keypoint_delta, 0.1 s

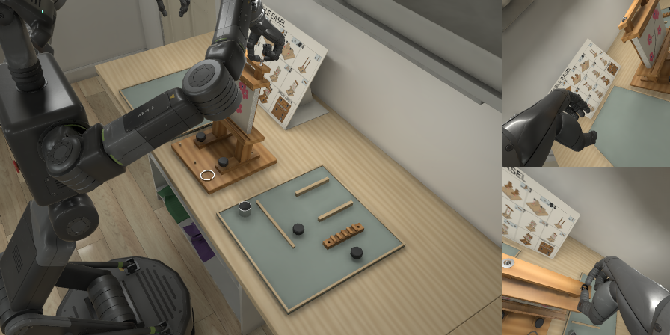R 28 669 1082, -18 98 -12, 92 21 34, 3, tips 18 33 107, 18 59 108, 6 44 67, -10 42 60, -22 40 55. L -257 697 1434, 0 100 0, -100 0 -3, 37, tips 15 -21 124, 21 -73 125, 4 -73 125, -12 -73 122, -27 -75 109. Base. Camera 1887, 0 70 71, 100 0 0

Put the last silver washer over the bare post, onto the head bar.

R499505500505501499497499496t500503499i501496499m500500500r500500499l501500500 L500500500496500500505500500t500500500i500501500m500500500r500500500l500500500 B500500500
